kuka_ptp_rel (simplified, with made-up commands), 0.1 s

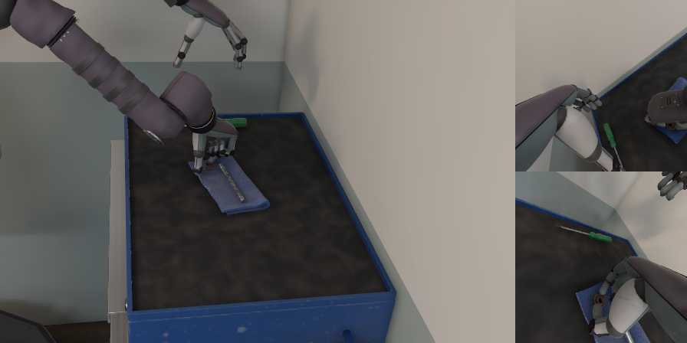R joints -39 44 -49 101 -110 -42 79, 667 -62 9, 0 0 -100, 64 77 0, 9, tips 16 24 122, 16 58 124, 6 37 68, -9 35 60, -22 34 53. L joints -4 28 32 90 -61 55 55, 675 59 204, 0 0 -100, -100 0 0, 114, tips 15 24 137, 21 -109 141, 4 -109 141, -13 -110 136, -28 -111 118. Torso joints 521. Camera 506 -1236 763, 19 82 -54, 98 -18 7

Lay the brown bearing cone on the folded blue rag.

R: GRIP(11.2)
R: SET_thumb({thumb_x 0.0, thumb_y -2.4, thumb_z 0.0})
R: SET_index({index_x -0.2, index_y 2.1, index_z -0.2})
